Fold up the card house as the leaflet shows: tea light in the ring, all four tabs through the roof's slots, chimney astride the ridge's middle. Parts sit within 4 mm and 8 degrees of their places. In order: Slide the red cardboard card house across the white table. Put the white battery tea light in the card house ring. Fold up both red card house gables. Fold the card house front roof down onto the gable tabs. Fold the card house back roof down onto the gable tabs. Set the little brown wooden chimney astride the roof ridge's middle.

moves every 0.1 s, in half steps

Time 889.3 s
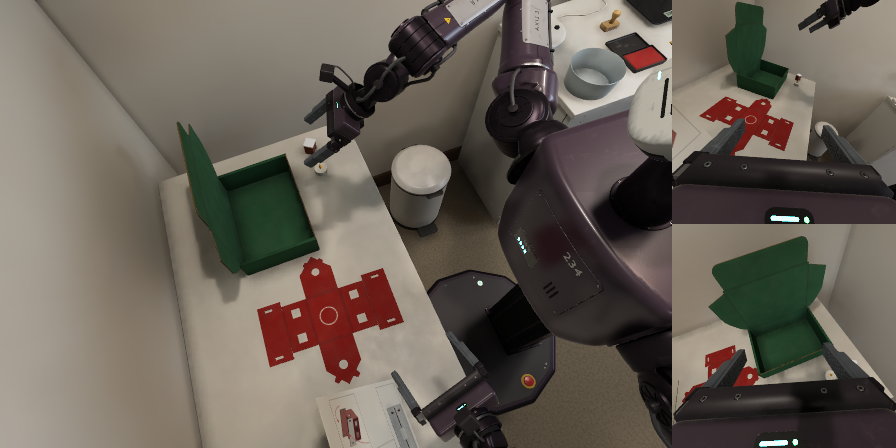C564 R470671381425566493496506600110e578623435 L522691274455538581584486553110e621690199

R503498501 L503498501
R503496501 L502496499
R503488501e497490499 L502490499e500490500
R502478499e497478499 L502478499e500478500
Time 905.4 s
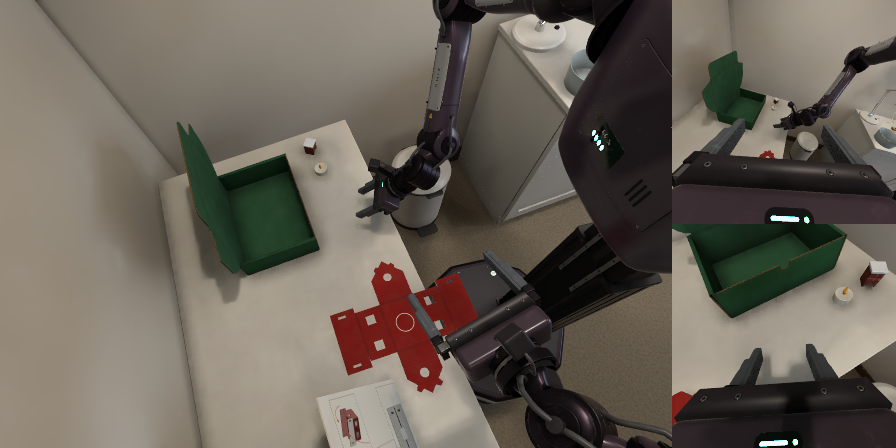C564 R494736379434575508513500599062e552630432 L528637293463538585588486545110e618636208

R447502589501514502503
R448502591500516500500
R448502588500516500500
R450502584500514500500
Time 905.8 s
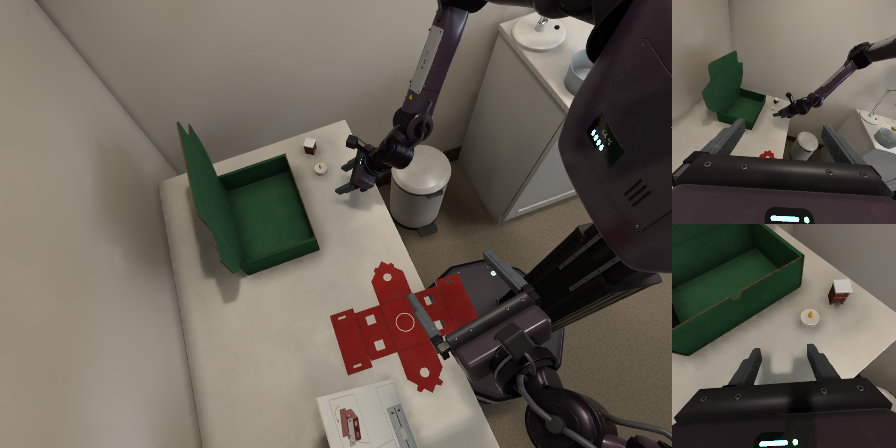C564 R482737399435575516524500597065e553626435 L528637293463538585588486545110e618636208

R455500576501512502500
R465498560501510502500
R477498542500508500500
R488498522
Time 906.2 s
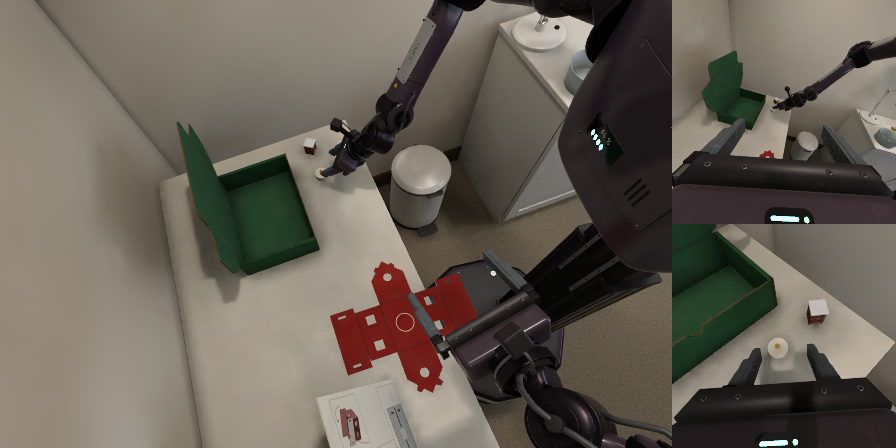C564 R473737412437574521532500595065e552625436 L528637293463538585588486545110e619636208

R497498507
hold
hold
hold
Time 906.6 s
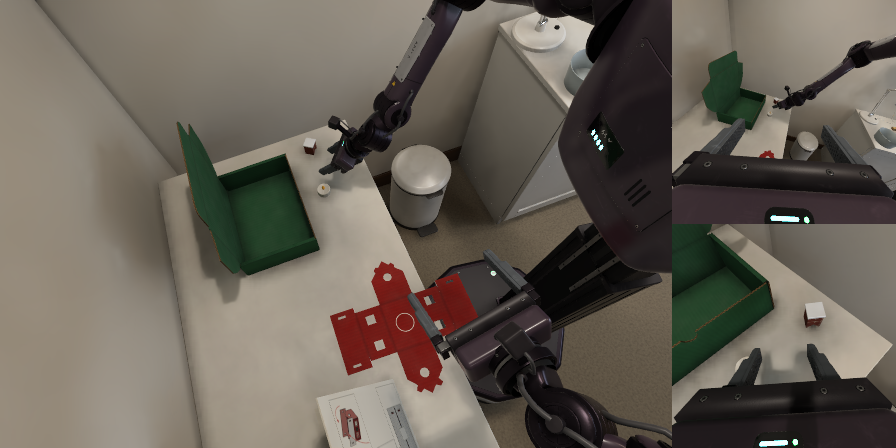C564 R472737413437574522532500595065e552625436 L528637293463538585588486545110e619636208

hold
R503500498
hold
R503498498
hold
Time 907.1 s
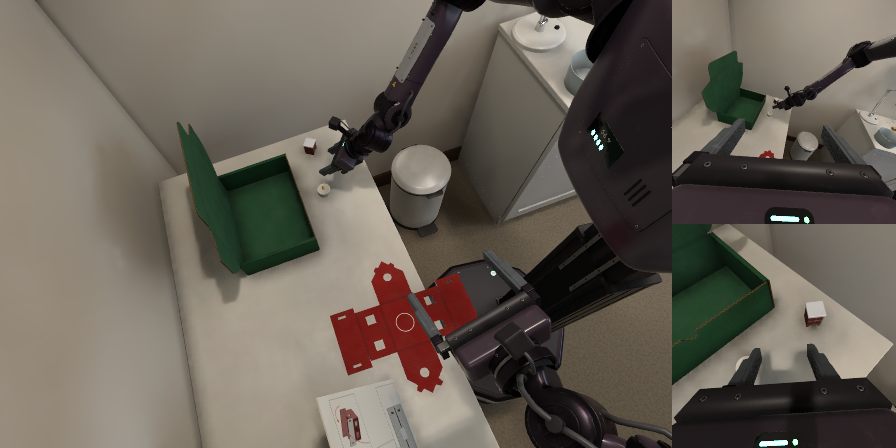C564 R473737413437574522532500595065e552625436 L528637293463538585588486545110e619636208

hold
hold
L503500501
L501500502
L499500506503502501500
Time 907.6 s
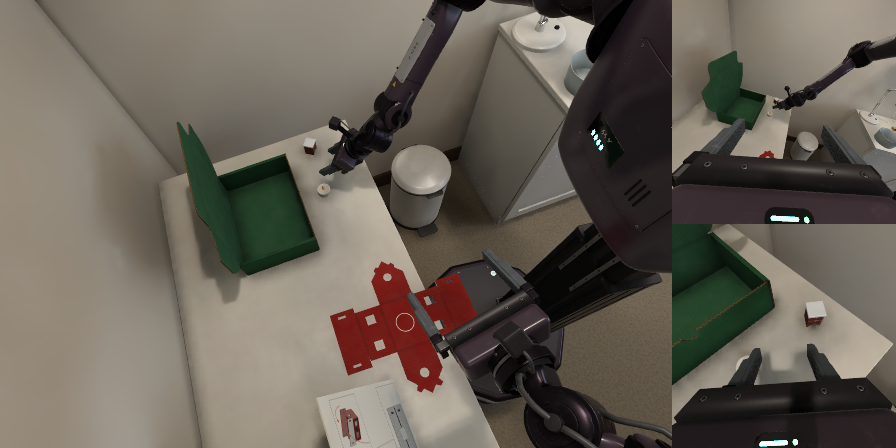C564 R473737413437574522532500595065e552625436 L528638293463538585589486544110e618637208

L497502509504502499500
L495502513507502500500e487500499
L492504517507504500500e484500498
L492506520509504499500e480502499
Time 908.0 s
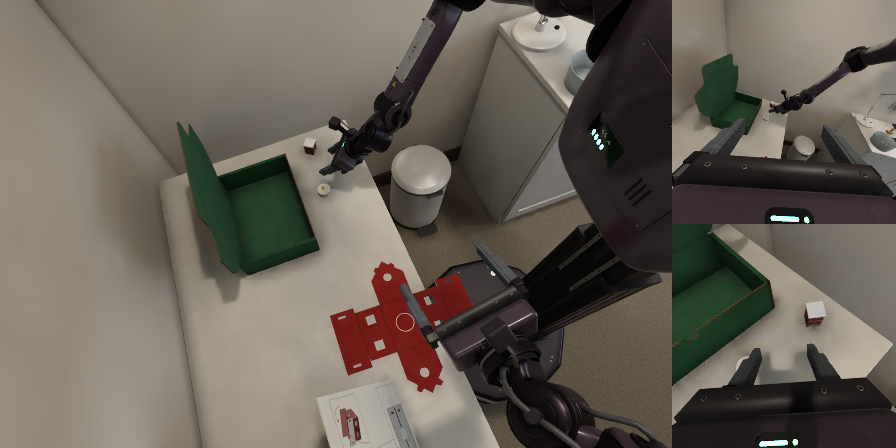C564 R473737413437574522532500595065e552625436 L525638297466533588590483541110e616637208

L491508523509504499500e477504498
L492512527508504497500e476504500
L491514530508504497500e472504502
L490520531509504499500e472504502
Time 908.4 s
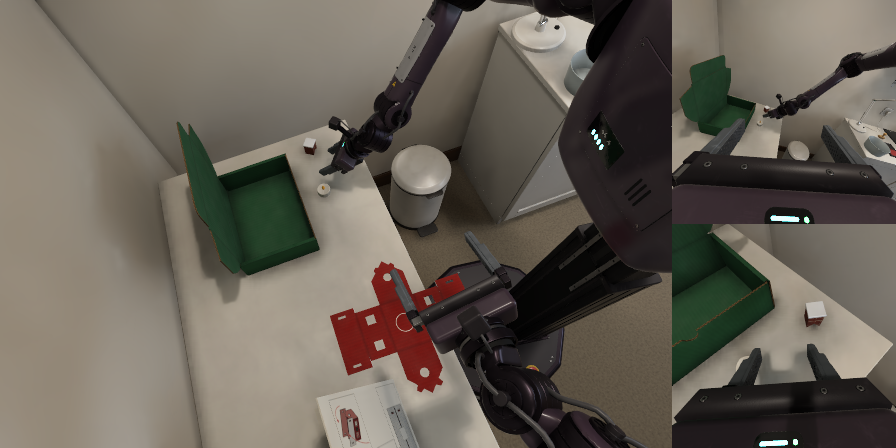C564 R473737413437574522532500595065e552625436 L523642304469528591591479537110e611638208

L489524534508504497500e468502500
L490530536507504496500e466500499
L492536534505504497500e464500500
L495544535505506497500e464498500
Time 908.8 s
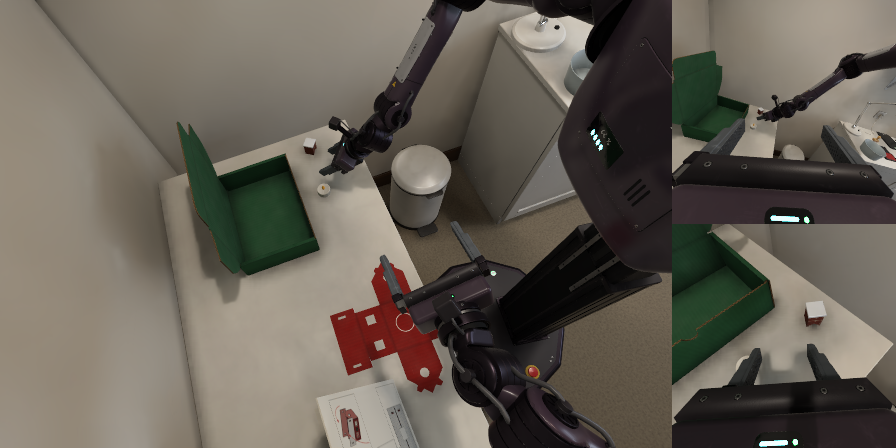C564 R473737413437574522532500595065e552625436 L520649312473524593591475532110e604638207

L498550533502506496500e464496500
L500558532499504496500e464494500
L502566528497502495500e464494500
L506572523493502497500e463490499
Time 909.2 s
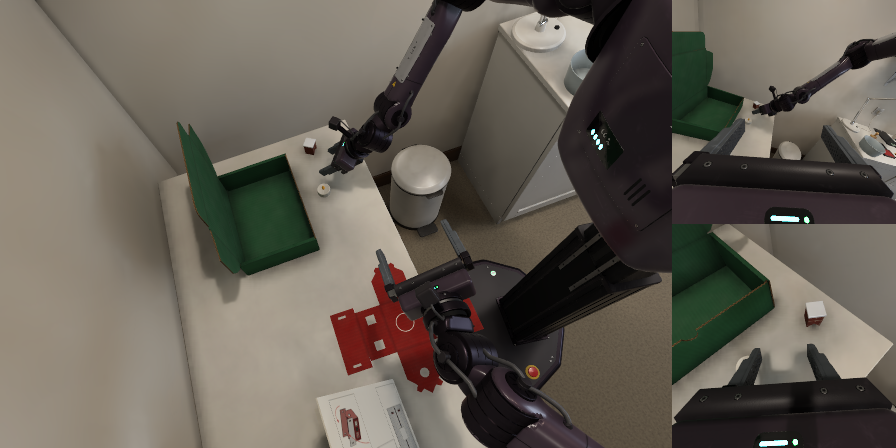C564 R473737413437574521532500595065e552625436 L519663319477526594591472530110e596637207

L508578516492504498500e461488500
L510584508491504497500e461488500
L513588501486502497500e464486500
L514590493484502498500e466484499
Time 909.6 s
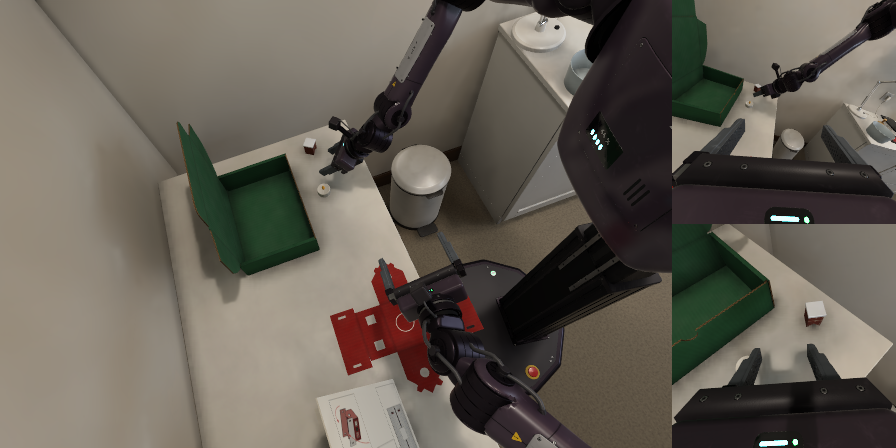C564 R473737413437574522532500595065e552625436 L521682321480535592592473530110e588634207

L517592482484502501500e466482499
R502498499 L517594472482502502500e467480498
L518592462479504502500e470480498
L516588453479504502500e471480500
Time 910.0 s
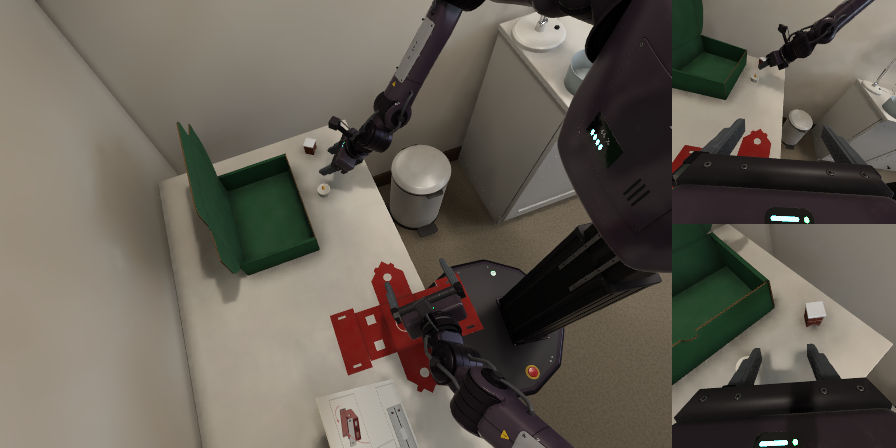C564 R473737413437574522532500595065e552625436 L524703314482547586593478531110e581630206

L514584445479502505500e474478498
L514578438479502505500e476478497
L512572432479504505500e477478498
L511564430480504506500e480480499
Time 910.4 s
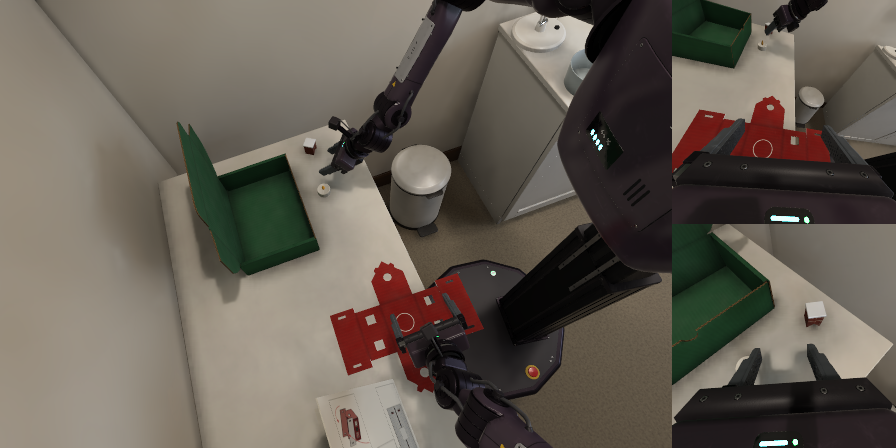C564 R473737413437574522532500595065e552625436 L527720300482559578594486531110e576625205

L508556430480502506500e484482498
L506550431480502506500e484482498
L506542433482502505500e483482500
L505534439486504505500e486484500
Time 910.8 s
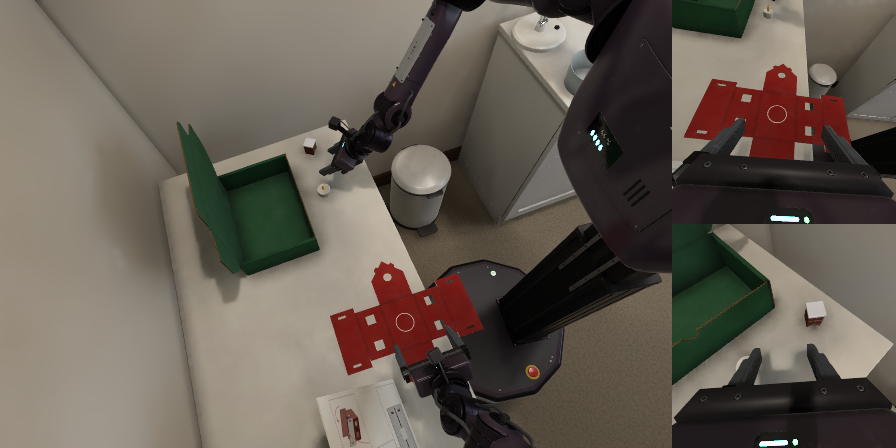C564 R473737413437574522532500595065e552625436 L528731285481569570595495531110e573621205

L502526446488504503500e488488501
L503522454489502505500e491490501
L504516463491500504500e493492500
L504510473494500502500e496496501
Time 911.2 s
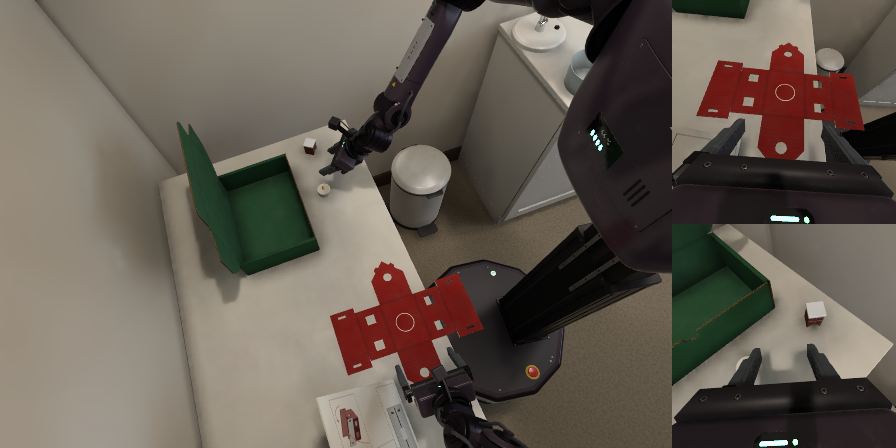C564 R473737413437574522532500595065e552625436 L528735276480574565595499530110e572618204

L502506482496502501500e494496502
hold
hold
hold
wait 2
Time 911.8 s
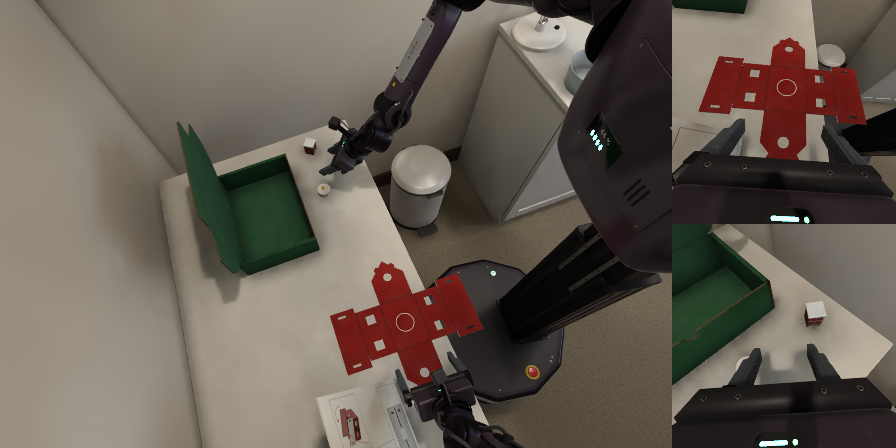C564 R473737413437574522532500595065e552625436 L528736275481574564596500529110e571618204

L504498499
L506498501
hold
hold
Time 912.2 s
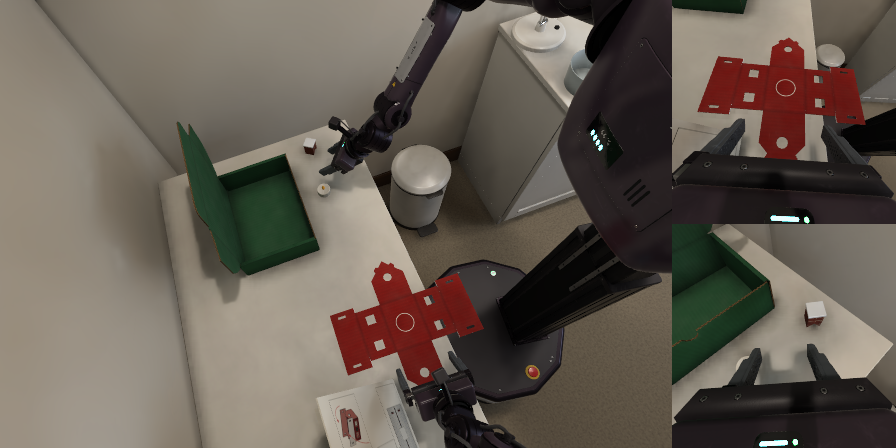C564 R473737413437574522532500595065e552625436 L529736275481574564596500529110e571617204

R504500488500492500500
R505500475500482500500
R504500466500476500500
R506500462500474500500
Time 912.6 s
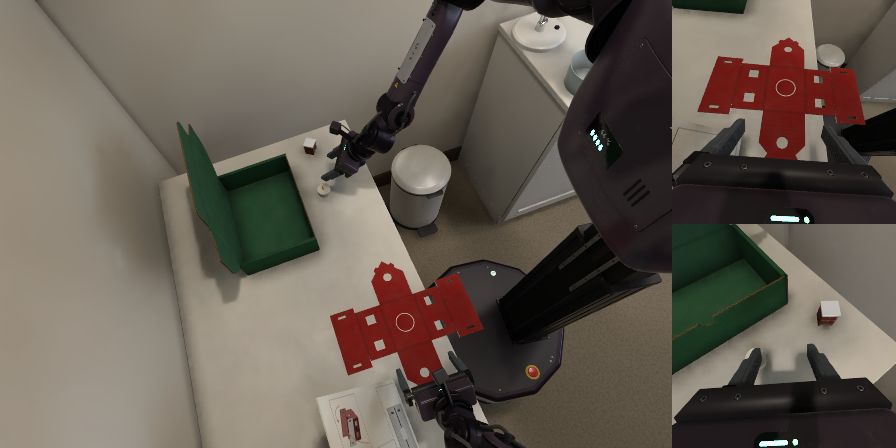C564 R473738408435575513518499598065e552625436 L529736275481574564596500529110e571617204

R506502459498472501500
R506502459498472501500
R505504461500472500500e488500493
R500510461501474502500
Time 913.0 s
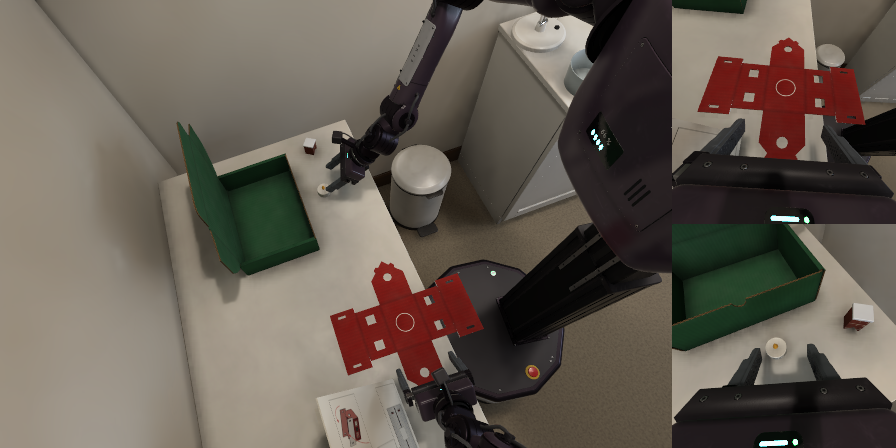C564 R474739399433574498497500600065e551625435 L529736275481574564596500529110e571617204

R488526475501482502500
R479540487500492500500
R478536496
R484526498
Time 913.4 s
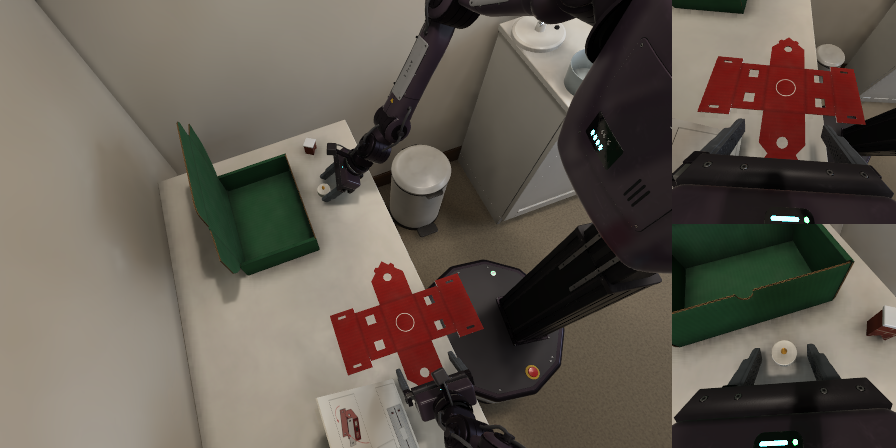C564 R469747396433574494491500600065e548631430 L529736275481574564596500529110e571617204

R493514500
hold
R502498499
R502498499500500500495
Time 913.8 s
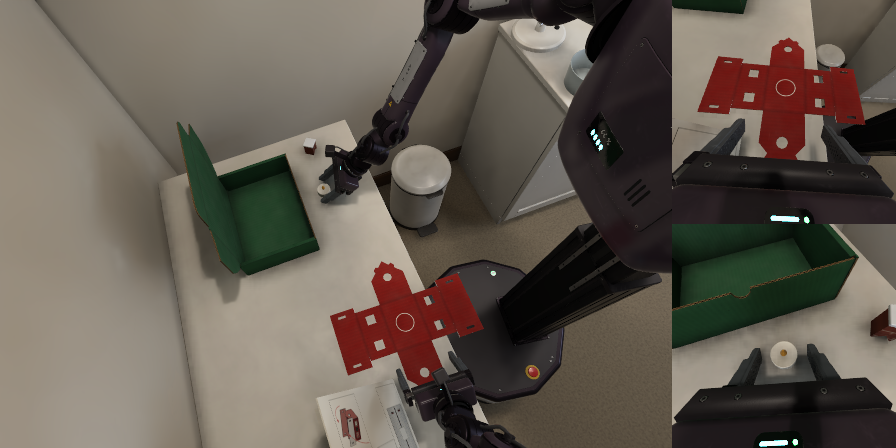C564 R469748396433574494491500600065e547632428 L529736275481574564596500529110e571617204

hold
hold
hold
R503498501500500500495
R503496501500500500495
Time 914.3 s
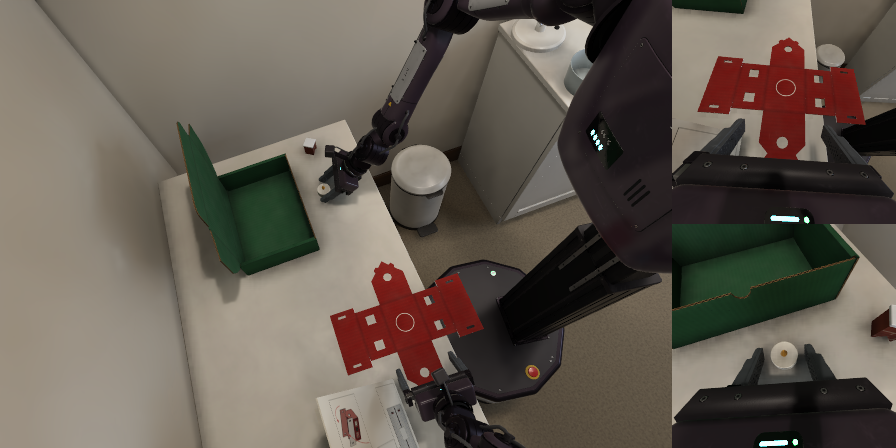C564 R469748396433574494491500600058e547632428 L529736275481574564596500529110e571617204

R503498501500500500495
R502498499500500500495
R502498499500500500495
R502498499500500500495
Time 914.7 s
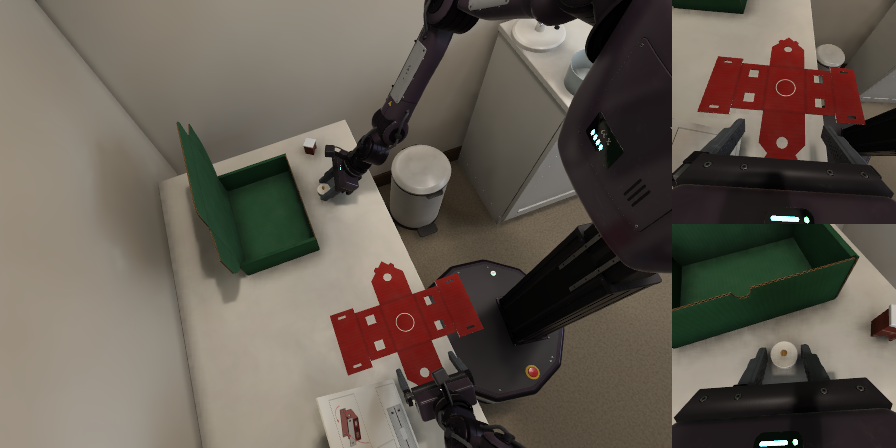C564 R469748396433574494491500600048e547632428 L529736275481574564596500529110e571617204

R502498499500500500495
R502498499500500500495
R502498499500500500495
R502498499500500500495
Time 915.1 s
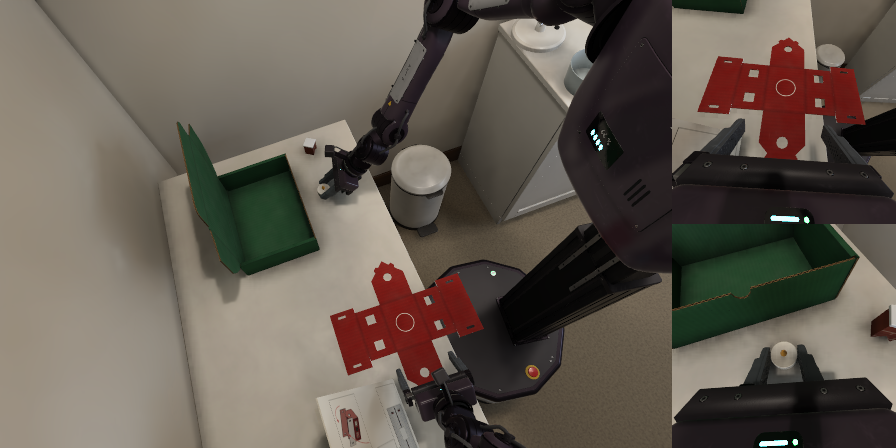C564 R469748396434575494491500600038e547632428 L529736275481574564596500529110e571617204

R502498499498500501495
hold
R503494501501500502495
R503476498
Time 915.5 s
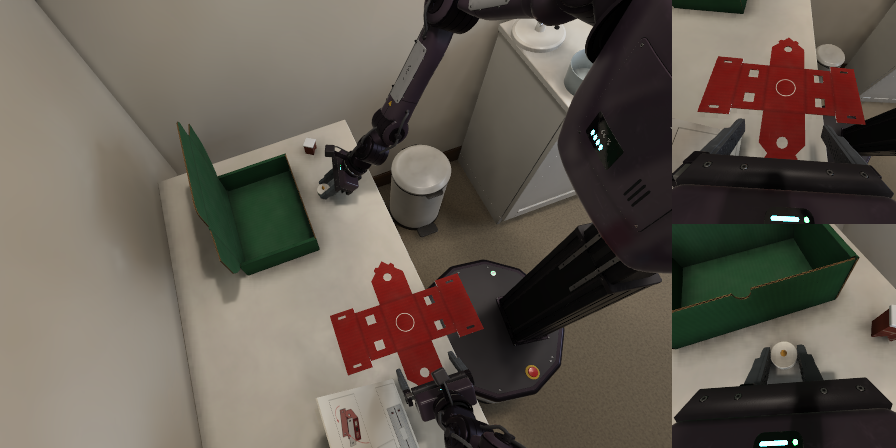C564 R469747396433574494491500600036e548632428 L529736275481574564596500529110e571617204

R508460490500498500500
R520456462500494500500
R535462430500490500500
R544466412500486500500
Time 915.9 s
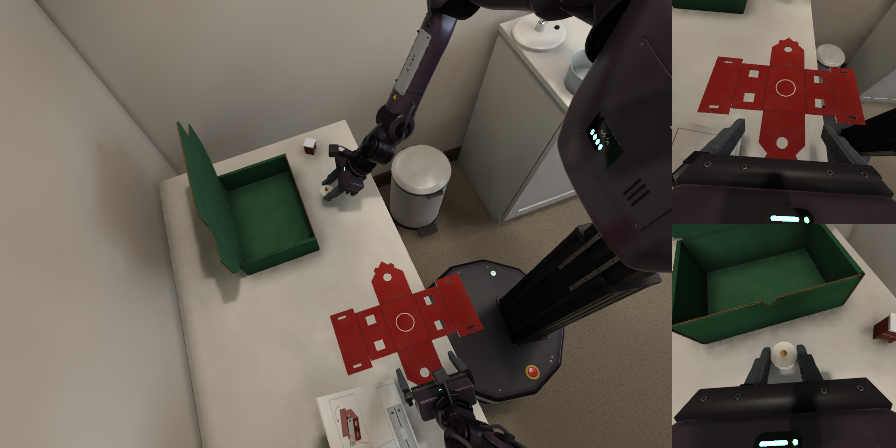C564 R473739388434574491487500599036e549627433 L529736275481574564596500529110e571617204

R548470407500484500500
R551476403500484500500
R552480402500484500500
R551484403500484500500e487516480
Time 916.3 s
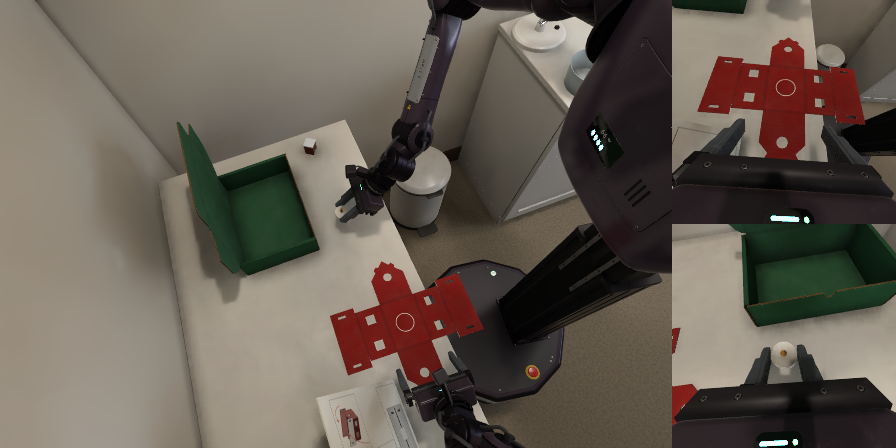C564 R484734367435574484475500597036e549628432 L529736275481574564596500529110e571617204

R551488403498486501500e483522475
R552492402498486501500
R552496402500484500500
R552500402500484500500
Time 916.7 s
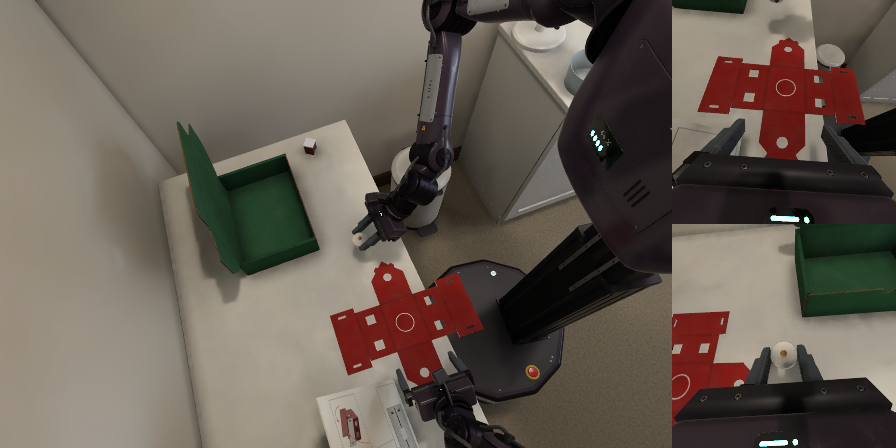C564 R496732346437574476464500593036e546634426 L529736275481574564596500529110e571617204

R552504402500484500500
R553506404500484500500
R553510404500484500500
R552512405500484500500
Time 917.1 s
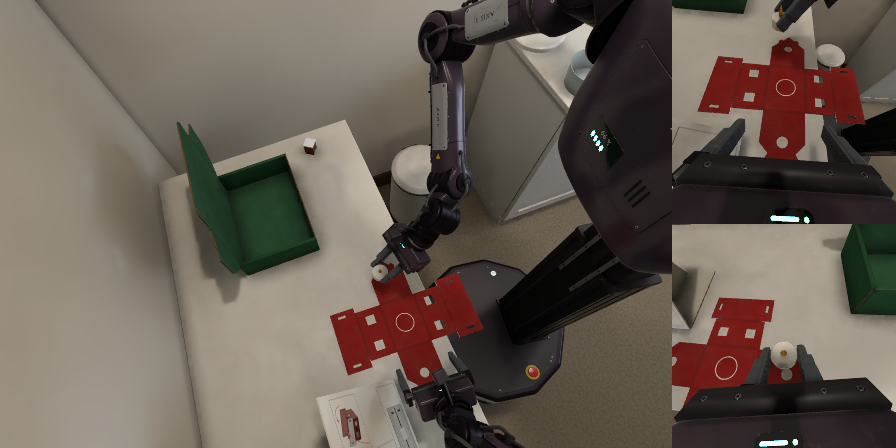C564 R506733327440574470454500589036e544643415 L529736275481574564596500529110e571617204

R552514405500484500500
R548516410498486501500
R544518422500488500500
R531518445500490500500
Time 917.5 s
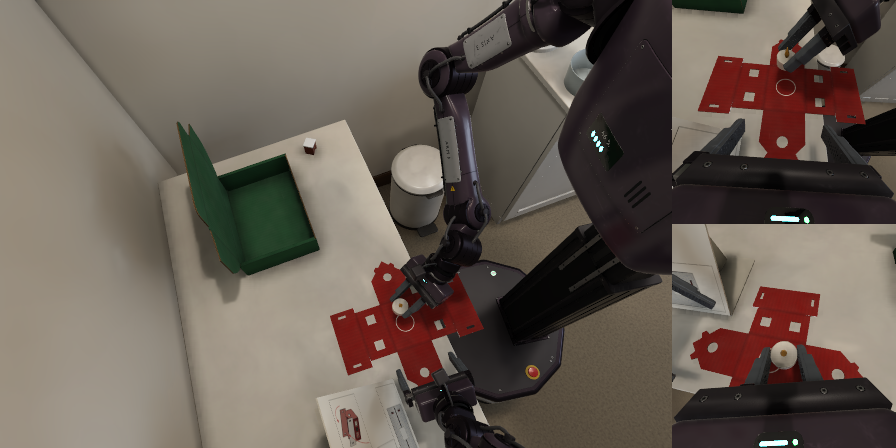C564 R518738304444574463444500583036e544651401 L529736274481574564596500529110e571617204

R520520469
R511514488
R504506499
hold
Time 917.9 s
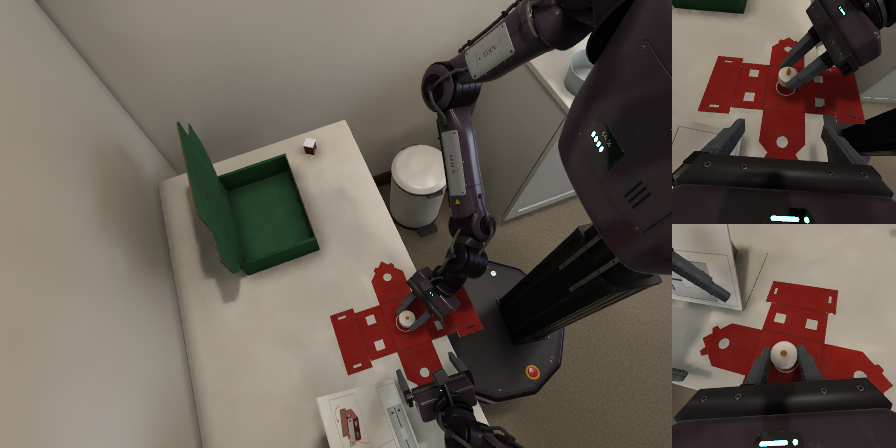C564 R520741300445574461442500581036e545653396 L529736274481574564596500529110e571617204

hold
hold
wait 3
R501498504
hold
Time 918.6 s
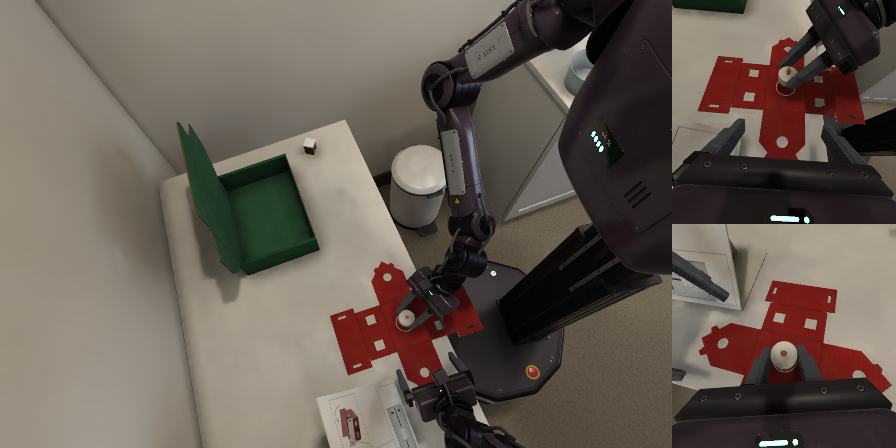C564 R520741300445574461442500581036e545653396 L529736274481574564596500529110e571618204

hold
R501498502
hold
R501508502
R501526502
R501532502
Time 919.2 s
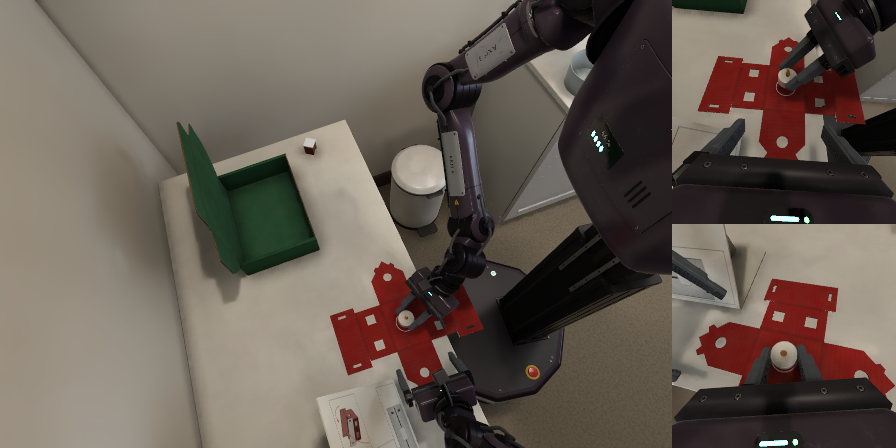C564 R520743300445574461442500582036e546654395 L529736274481574564596500529110e571617204

R501524502
R503512501500498500518
hold
R502500503500500500500
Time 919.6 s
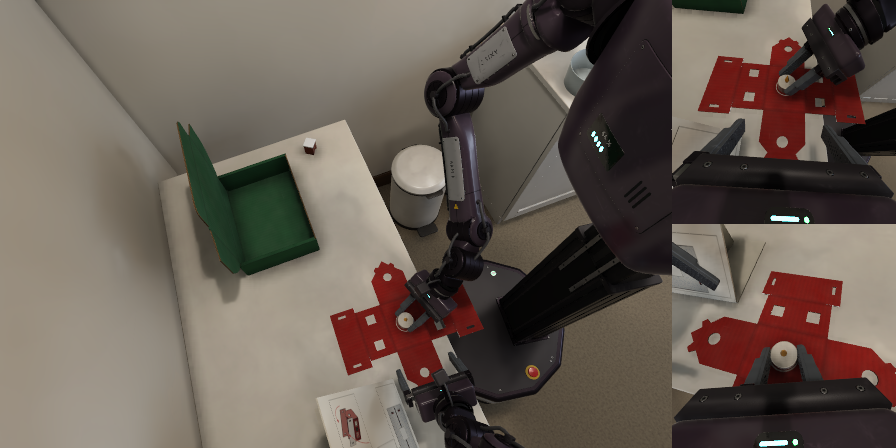C564 R520747300446574461441500581036e546654394 L529736274481574564596500529110e571617204

hold
hold
hold
R505488504 L501500502
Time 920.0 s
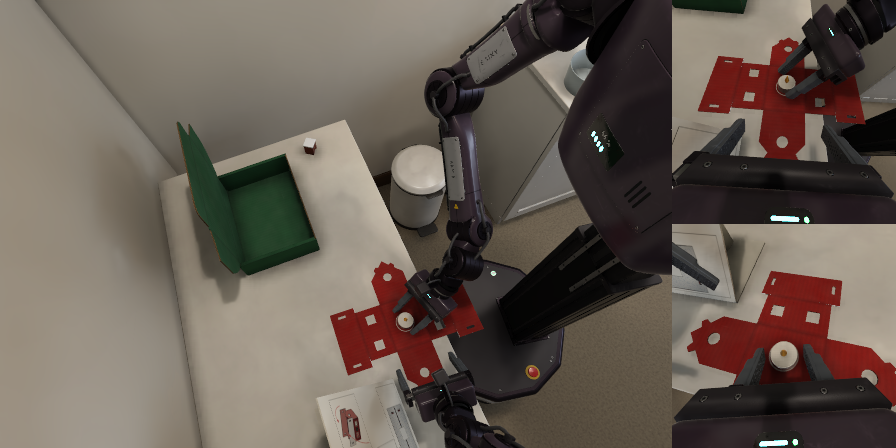C564 R520747300445574461442500581054e546655394 L529736274481574564596500529110e571617204

R510468508 L501502502
R512454514500496500500 L502502503e506508501
R511450519500488500500 L502502503e512512499
R505464521500478500508 L501504502
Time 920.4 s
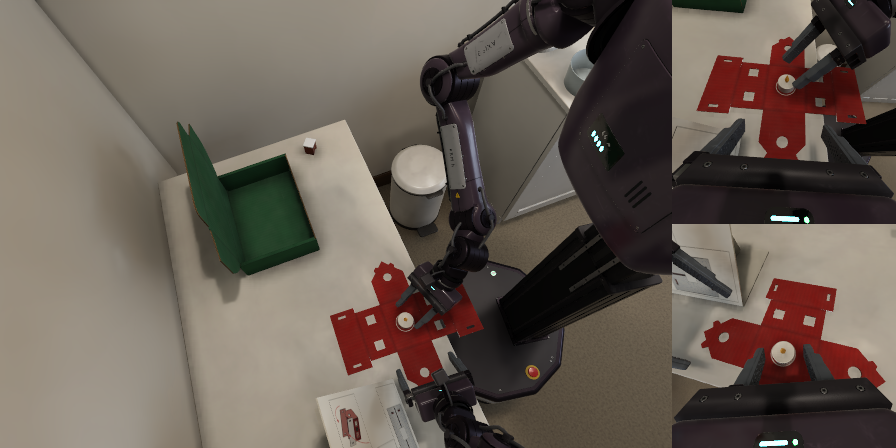C564 R522738303447574459438500579054e544651400 L529736275481574564596500529110e573619204

R496484522498468501500 L501504502
R490496524498464501513 L499504503500500500496
R491500526500462500500 L501506502
R491500526500462500506 L503506501
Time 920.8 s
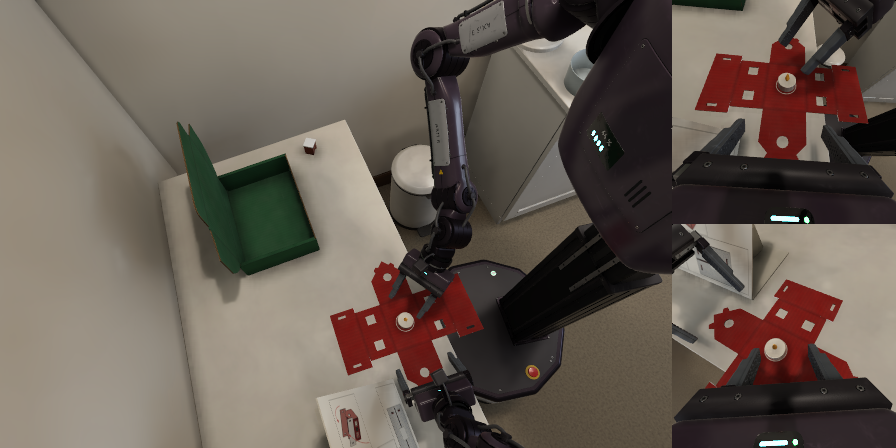C564 R520737308459574447420499560067e539643409 L529738275481574564596499529110e572620205

R491500526499462498500 L503504501
R493500526499462498506 L501504502
R493500526500462500500 L501504502
R491502526500464500505 L501504502
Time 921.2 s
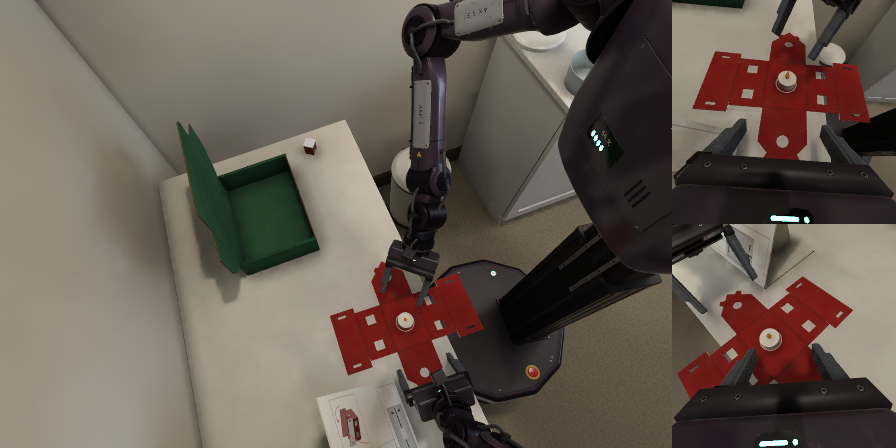C564 R518737313476574437406500535079e535635414 L529739275481574564596499529106e572621205

R491506526500464500500 L501504502
R493508526500464500505 L501504502500500500497
R492508524500466500500 L503504501
R492508524500466500505 L503504501
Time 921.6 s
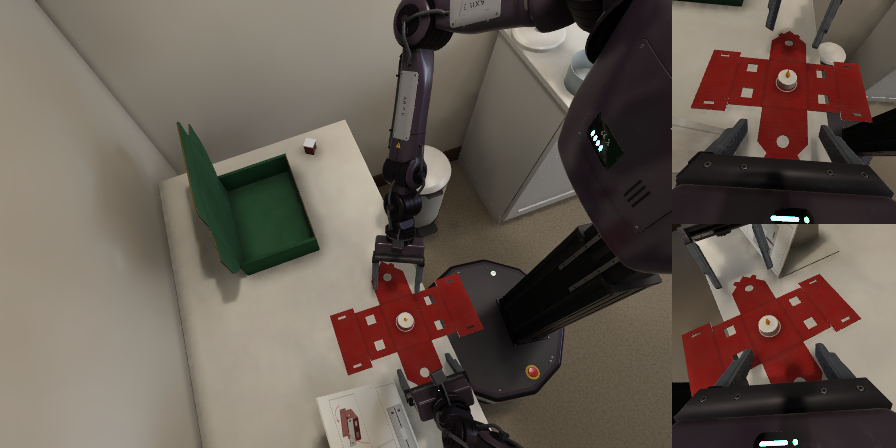C564 R516739319494574433400500508089e531630414 L529740275481574564596499529103e572622206

R493508526500466500500
R493508526500466500505 L503502501
R494508523502466499500 L503502501
R495508521502472499500 L501502502501500502497
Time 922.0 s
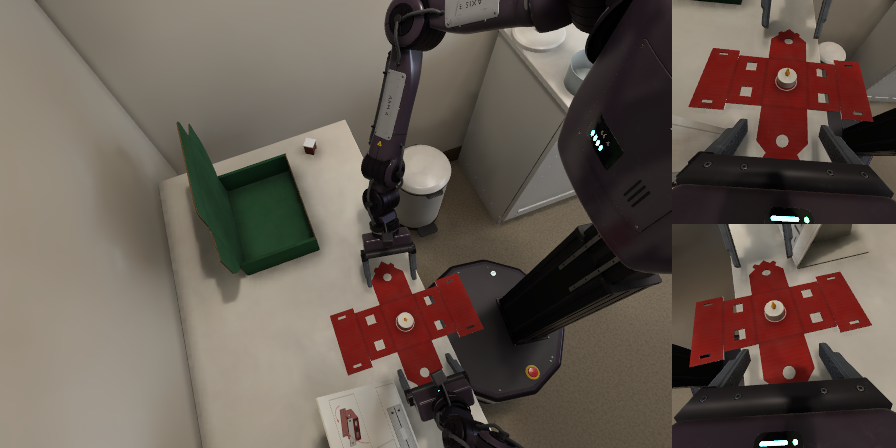C564 R514741324512574434402500482099e527627410 L529741275481574564596499529103e572622206

R496506515500478500500 L501502502499500503497
R499502513500486500500
hold
R502500503500498500503
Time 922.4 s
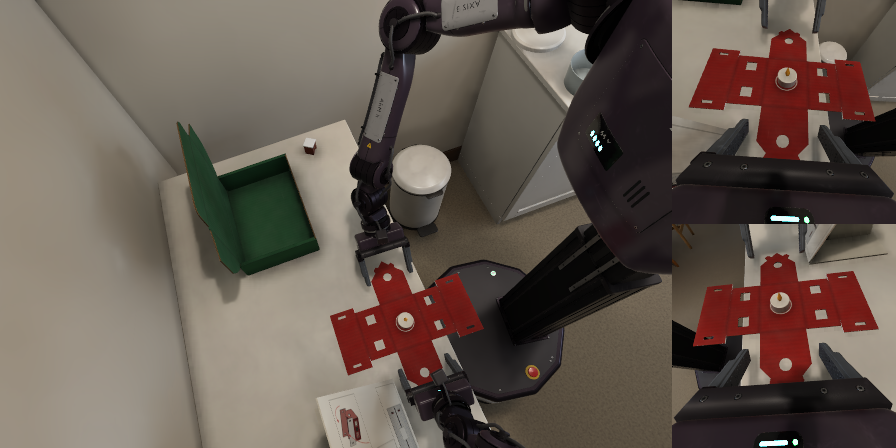C564 R513742326519574436404500471099e525626408 L529742275480574564596500529100e572623206

hold
hold
hold
hold
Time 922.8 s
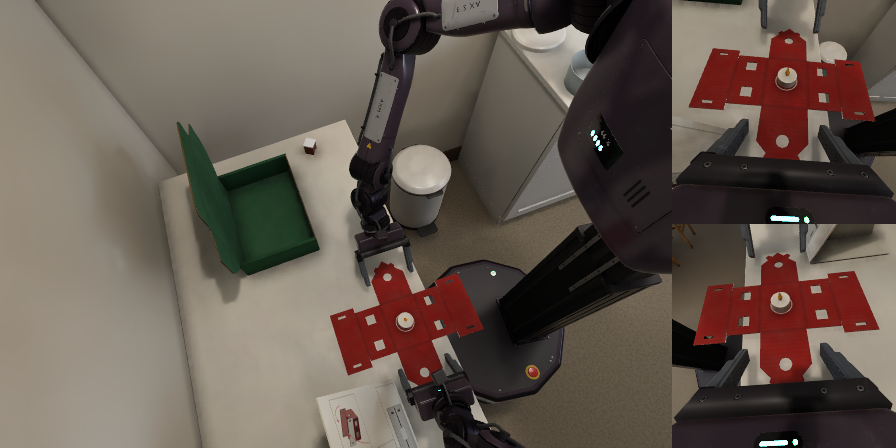C564 R513742327520574436404500471102e525626408 L529742275480574564596500529100e572623206

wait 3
R503498501 L500498500
hold
R503500501
hold
hold
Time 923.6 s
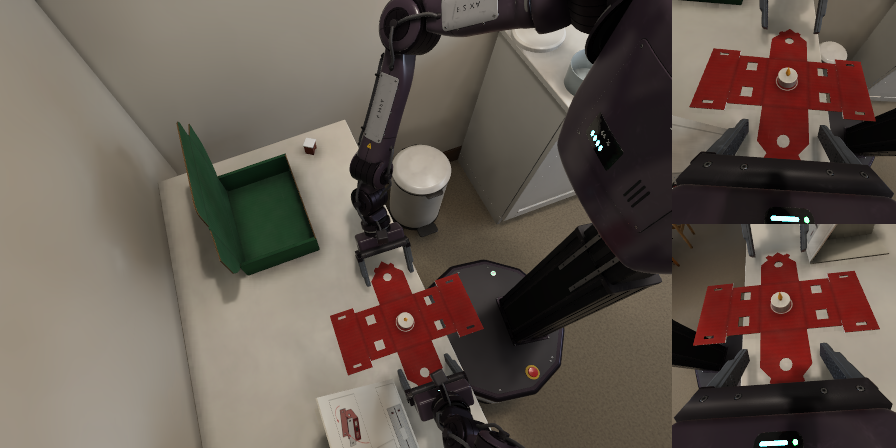C564 R513742327520574436404500471102e525626408 L529742275480574564596500529100e572623206

R502510499 L502512503
R503522498 L502524503500498500500
R502528499 L504526502
R502526499 L503524501
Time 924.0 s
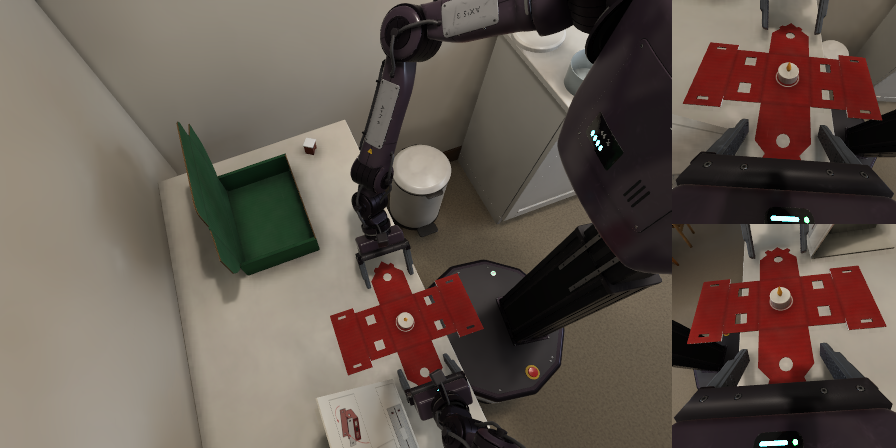C564 R513746326520574436404500471102e525629405 L529746275480574564596500530100e571626208

R503520501 L501520502
R501514502 L503516501
R501508502 L502508499
L503506501
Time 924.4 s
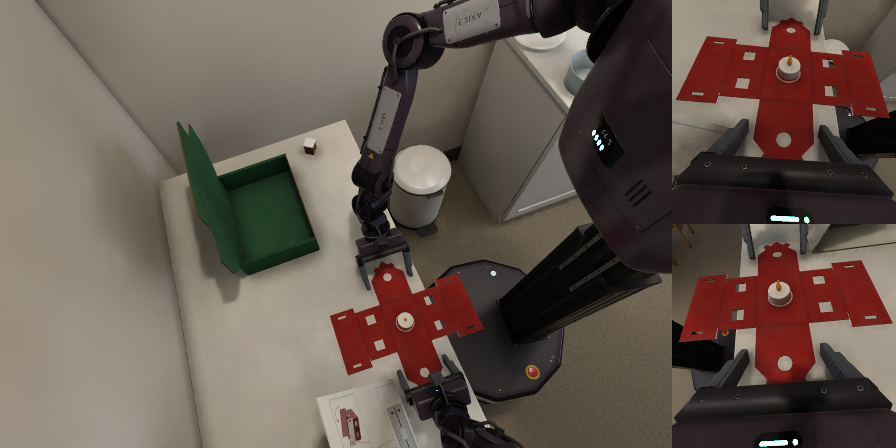C564 R513749326520574435404500471102e526631403 L529749275480574564596500530100e571628210

R502508503501500502480 L503506501499500498482
hold
hold
hold
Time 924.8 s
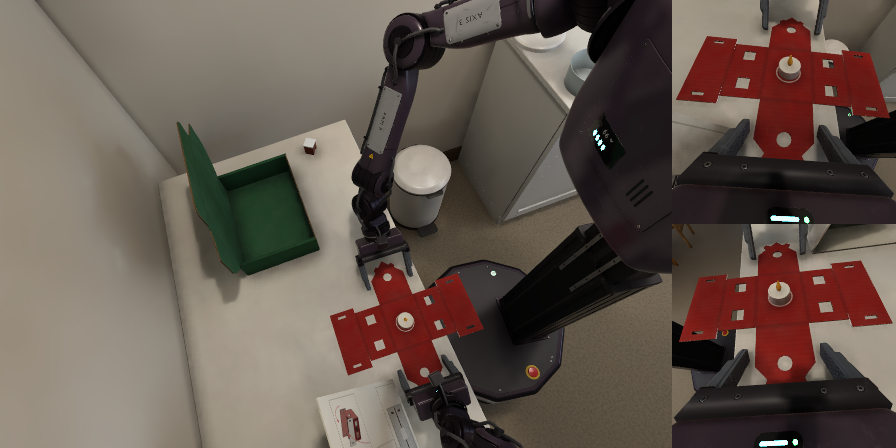C564 R513749326520573435404500471102e526632403 L528749275480574564595500530089e571628210

hold
R501508502
hold
R497508499503500501500 L506506501500500500494
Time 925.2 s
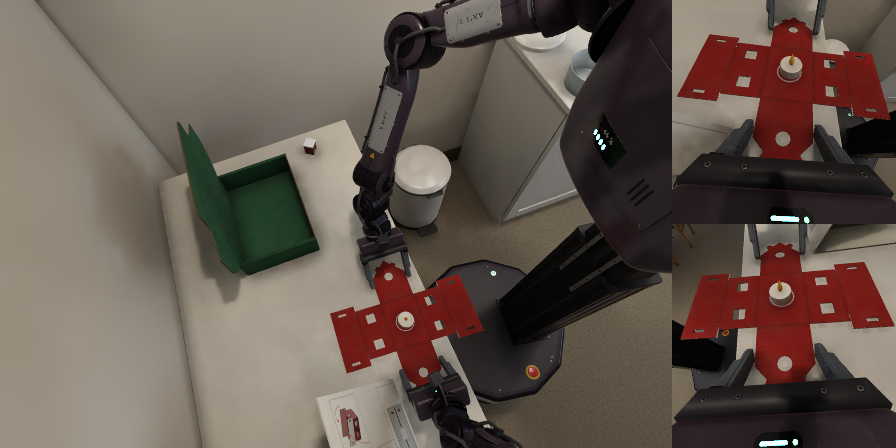C564 R514749326520573435404500471086e526632403 L528749275480574564595500530086e570628211

R497508499503500501495
hold
hold
R498502501507500503500 L504500502493502497500
R499496498512500504500 L504496502488502496500
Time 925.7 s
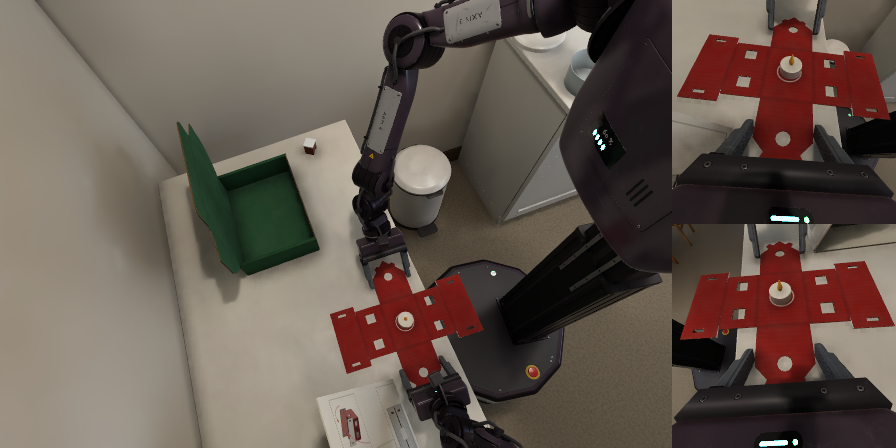C564 R513749326520575437405500470086e525631403 L528749275480575563595500530086e570628210

R499490498521502505500 L505490504479502495500
R501484497527502508500e475468488 L505484504473502492500
R502482496531502510500 L504482507469502490500
R504484495534500511504 L504484509466502489500e473488513
